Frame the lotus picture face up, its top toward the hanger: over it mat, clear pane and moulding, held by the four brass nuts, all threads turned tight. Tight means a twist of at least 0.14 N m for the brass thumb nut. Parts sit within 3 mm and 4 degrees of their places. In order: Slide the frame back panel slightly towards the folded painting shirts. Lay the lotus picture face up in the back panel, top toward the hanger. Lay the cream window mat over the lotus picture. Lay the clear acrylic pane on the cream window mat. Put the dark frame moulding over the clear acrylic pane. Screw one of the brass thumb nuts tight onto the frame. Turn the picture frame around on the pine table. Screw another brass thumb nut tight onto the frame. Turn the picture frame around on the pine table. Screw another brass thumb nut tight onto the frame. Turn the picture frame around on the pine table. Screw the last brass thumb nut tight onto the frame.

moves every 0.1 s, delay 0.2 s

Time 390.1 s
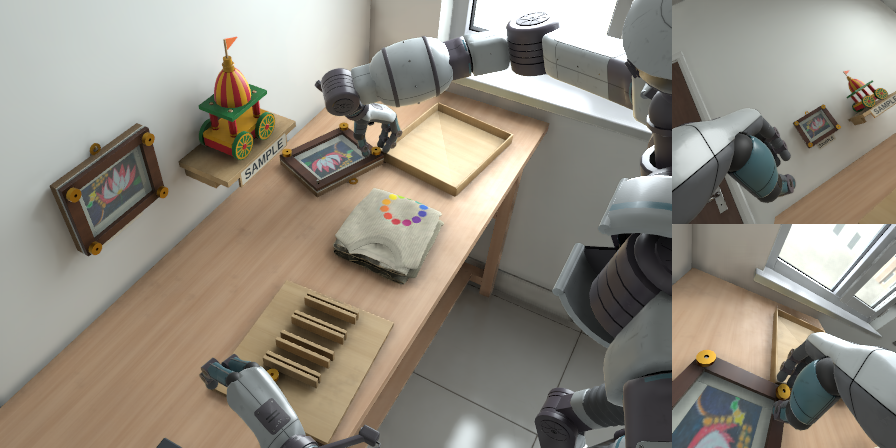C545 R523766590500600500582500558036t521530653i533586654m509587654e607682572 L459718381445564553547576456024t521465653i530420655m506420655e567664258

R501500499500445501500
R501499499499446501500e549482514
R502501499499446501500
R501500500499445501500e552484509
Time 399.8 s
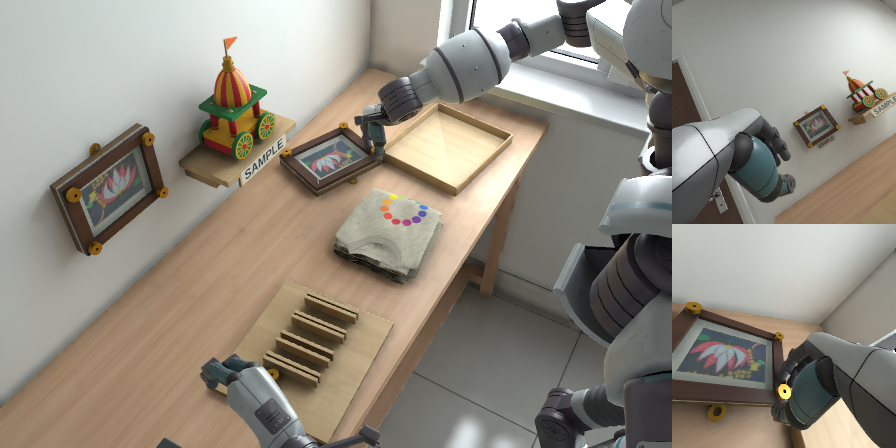C545 R524766589502600501467500594036t522530653i533587655m509586655e637668582 L459718381445564553547577456024t521465653i530420655m506420655e568664258

R500499502498462502500
R500500501498466501500
R500500502499471501500e501483501
R499499502499477501500
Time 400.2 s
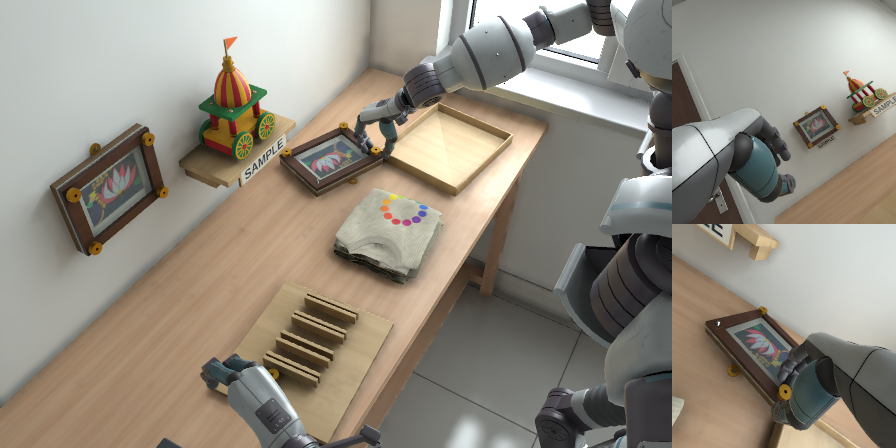C545 R524766589501600501415501552036t522530653i533587655m509586655e650663583 L459718381445564553547577456024t521465653i530420655m506420655e568664258

R499499502499480501500
R501501501499481500500e493489501
R500499502499481500500
R499499501499481500500i500499500e498508500
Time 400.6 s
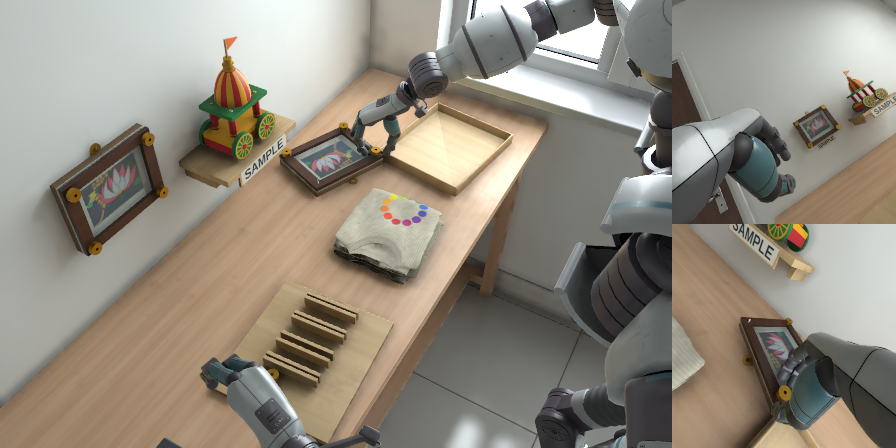C545 R524767589501600501402500518036t522530653i533587655m509586654e650657584 L459718381445564553547576456024t521465653i530420655m506420655e567664258

R499499500499479500500e502522499
R500501500499478500500e503529498
R499500500500477500500e500528497
R500500500500477500500e497529496
